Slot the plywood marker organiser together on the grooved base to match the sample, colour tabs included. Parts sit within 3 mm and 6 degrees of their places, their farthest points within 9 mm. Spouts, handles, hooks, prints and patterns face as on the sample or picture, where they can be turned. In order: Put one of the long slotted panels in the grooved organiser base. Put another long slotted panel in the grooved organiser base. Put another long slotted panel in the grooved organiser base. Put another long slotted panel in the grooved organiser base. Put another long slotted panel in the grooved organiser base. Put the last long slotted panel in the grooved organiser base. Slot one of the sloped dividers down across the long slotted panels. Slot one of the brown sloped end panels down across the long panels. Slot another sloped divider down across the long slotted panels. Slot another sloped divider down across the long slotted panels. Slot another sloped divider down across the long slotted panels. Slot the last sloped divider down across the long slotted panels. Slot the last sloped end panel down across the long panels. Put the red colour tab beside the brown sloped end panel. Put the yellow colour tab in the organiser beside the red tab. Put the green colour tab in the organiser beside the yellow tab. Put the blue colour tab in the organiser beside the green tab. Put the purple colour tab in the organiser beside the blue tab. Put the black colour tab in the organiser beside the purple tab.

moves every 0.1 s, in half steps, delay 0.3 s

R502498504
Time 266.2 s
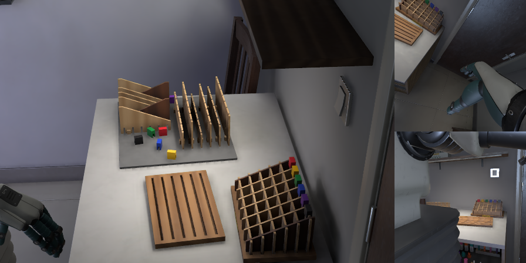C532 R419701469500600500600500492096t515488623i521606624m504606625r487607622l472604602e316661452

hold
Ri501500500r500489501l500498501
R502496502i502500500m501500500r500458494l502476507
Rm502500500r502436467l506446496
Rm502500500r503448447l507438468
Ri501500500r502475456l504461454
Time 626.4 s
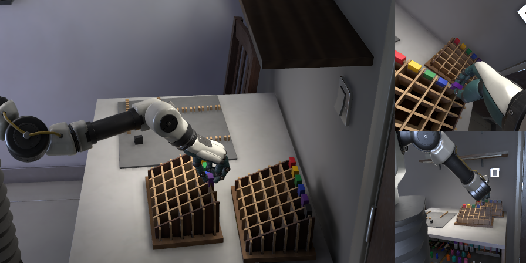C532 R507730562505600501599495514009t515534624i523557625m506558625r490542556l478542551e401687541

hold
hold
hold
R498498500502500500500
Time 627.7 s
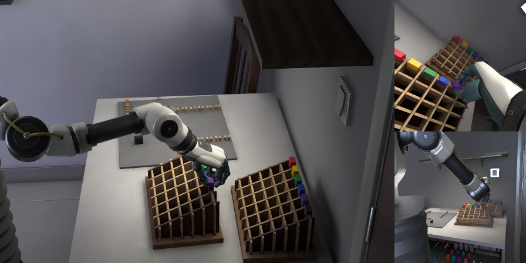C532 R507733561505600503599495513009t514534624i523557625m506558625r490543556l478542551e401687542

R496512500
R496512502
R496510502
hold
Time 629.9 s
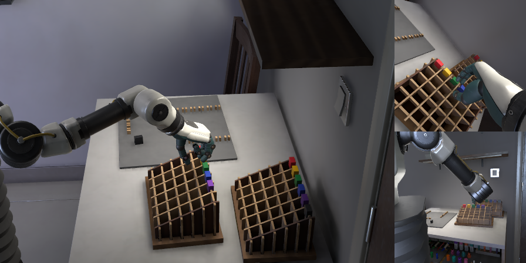C532 R494727583504600504586495552025t515527624i524566625m506567626r490541563l479540559e397690540

R440508599500448500500r500499501
R440510597500448500500
R440518597500448500500
R442522597502448500500
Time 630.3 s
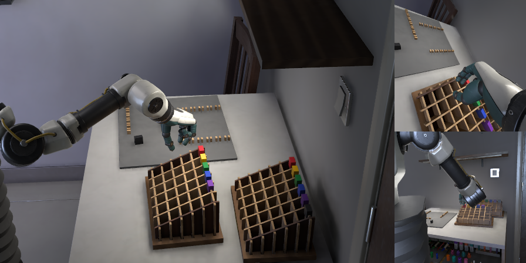C532 R481729604502600504560495580025t515526624i524566625m506567626r490541565l479540559e396696550

R442526595500450500500
R442526593500450500500
R442528595500450500500
R444526590500450498500
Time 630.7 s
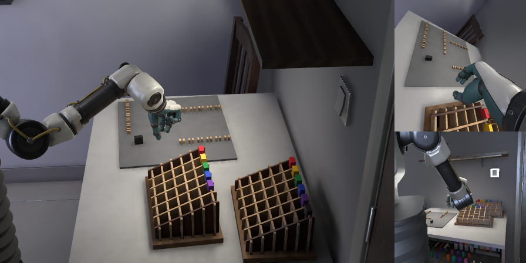C532 R470733624501600505527495596025t515526624i524566625m506567626r490540566l479540559e394700567

R442528593500450498500
R446530586500454500500
R459536564500466500500
R474540537500480500500
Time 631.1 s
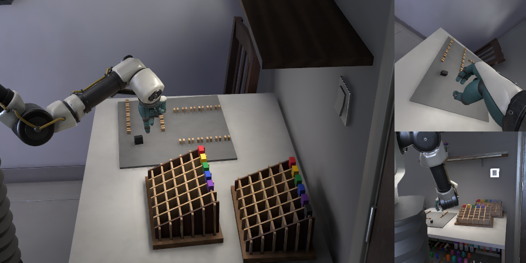C532 R458740644500600505490495599025t515526624i524566625m506567626r490540566l479540559e392699586

R487526515
R496506504502498498500
hold
R498496498500500500500
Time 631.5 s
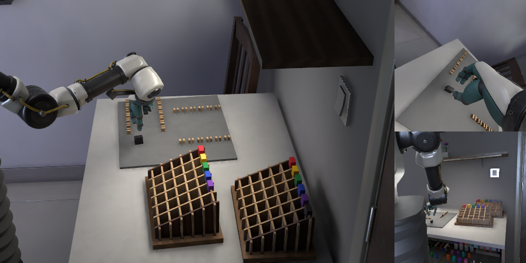C532 R450748656498600504469496595025t515527624i524566625m506567626r490540566l479540559e392696596

hold
hold
hold
hold
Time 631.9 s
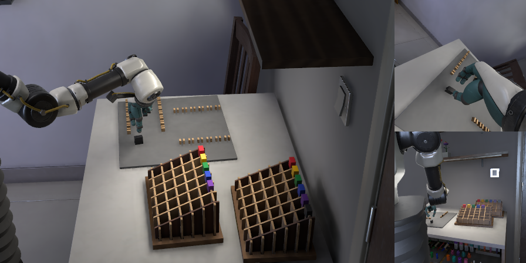C532 R451749656499600505468495595025t515526624i524566625m506567626r490540566l479540559e392696596

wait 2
R498520502
R500542502500498498500
R498548502
R498536502
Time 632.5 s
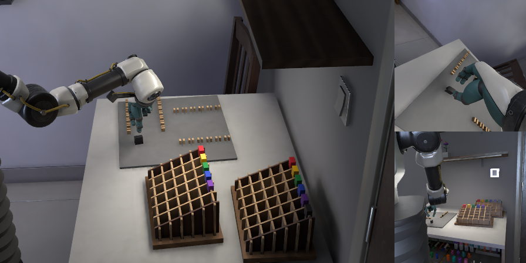C532 R451750656499600505469495595025t515527624i524566625m506567626r490540566l479540559e392696596

R498520500
hold
hold
R496496500
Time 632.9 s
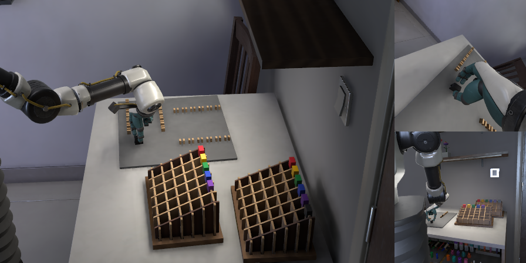C532 R451759656499600504468495594025t515526624i524566625m506567626r490540566l479540559e394694598

Rt500505500i500495500m500494500
hold
R498498500t500505500i500495500m500494500
R498500500t500504500i500495500m500494500
Rt500504500i500495500m500494500
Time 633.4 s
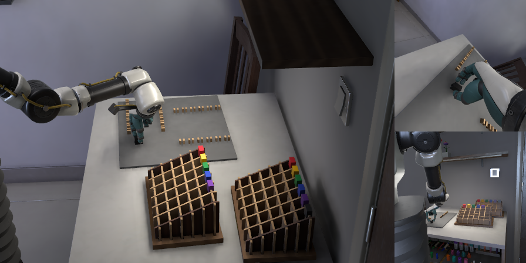C532 R451759656499600504468495594018t515530624i524563625m506563626r490540566l479540559e394694598

R496498500t500504500i500495500m500494500
R496500500t500502499i500499499m500499499
Rt500508497i499497498m500497497r500500499l500500499
Rt501515495i499495498m500494497r500500497l500500497
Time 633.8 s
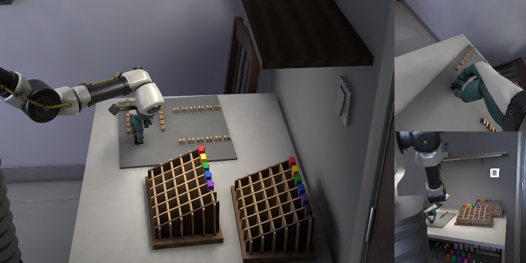C532 R451759656499600505468495594011t515532625i524558626m506558626r490540566l479540559e394694598

Rt502518494i499492497m500492496
R498496500r500500497
R498486500r500500497l501501498
R498476500l501501498
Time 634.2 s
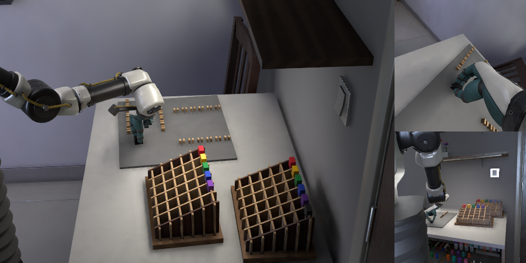C532 R451760656499600504468495594009t515534624i524558625m506558625r490540563l479540557e394694598

R496464500i498493498r500500497l501501498
R496458500r500500497l500500498
R498454500
R498456500r500501498l500500498
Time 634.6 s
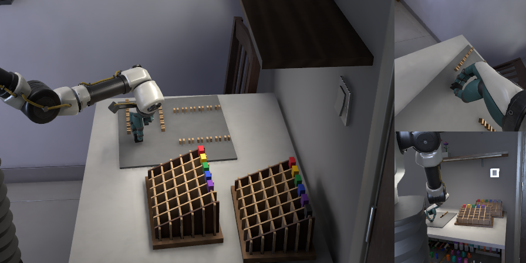C532 R451756656499600505468495594009t515534624i524558625m507557625r490540560l479541555e393695597

R498472500
R498488500
Rr499501499l500501499
hold
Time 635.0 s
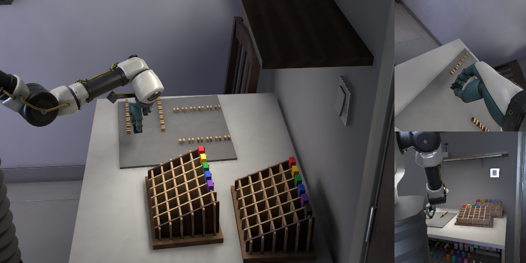C532 R451748657499600505468495595009t516534624i524558625m507557625r491541558l479541552e392696596

R500494496500502500500
R509486478500510500500r500501499
R522476455500522500500
R535466430500532500500
R543458416498538500500
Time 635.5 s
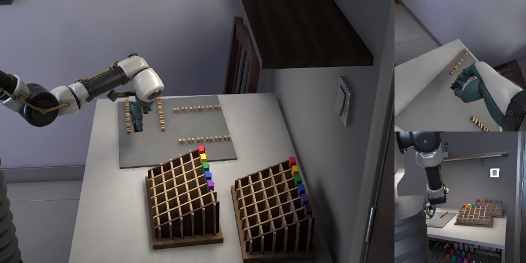C532 R452747655499600504470496595009t516534624i524558625m507557625r490542557l478542552e392696595

R546454410498542500500
R546456412500542500500
R546456412500544500500
R546456412500542500500
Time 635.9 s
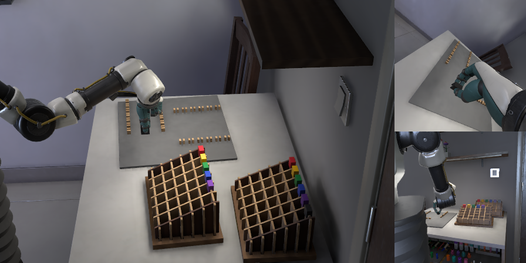C532 R461740638500600504496496600009t516534624i524558625m507557625r490542556l478542551e393700579

R546458412500542500500
R548460410500542500500
R548470410500544502500
R550478406500546500500
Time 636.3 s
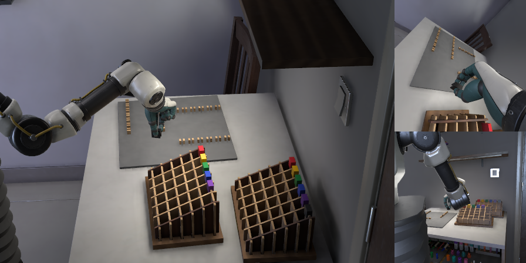C532 R471731619501600504528496596009t516534624i524558625m507557625r490542556l478542551e396698560

R550484406500546500500
R550486404500546500500
R550488404498546500500
R550488404498546500500
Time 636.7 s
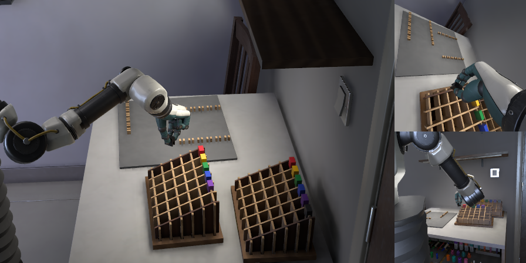C532 R482726599502600504557496582009t516534624i524558625m507557625r490542556l478542551e398692544

R552488406500544500500
R552490406500544500500
R550492406498546500500
R550494406498546498500
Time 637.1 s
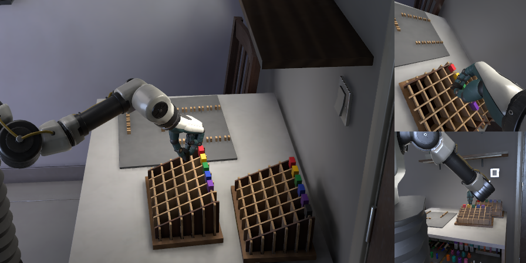C532 R494724579502600503581496559009t516534624i524558625m507557625r490542556l478542551e399685534

R548504408500544498500
R545514416500540500500
R526526449498526500500
R509532480498512500500
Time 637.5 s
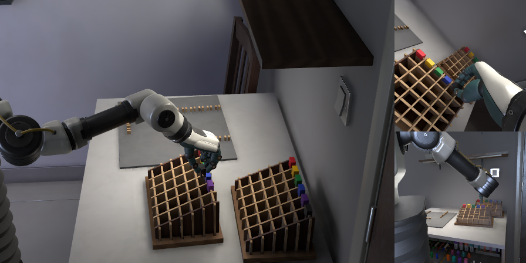C532 R505724558503600502595496530009t516534624i524558625m507557625r490542556l478542551e401681532

R500522500
R496506502
hold
R496496500500500498500
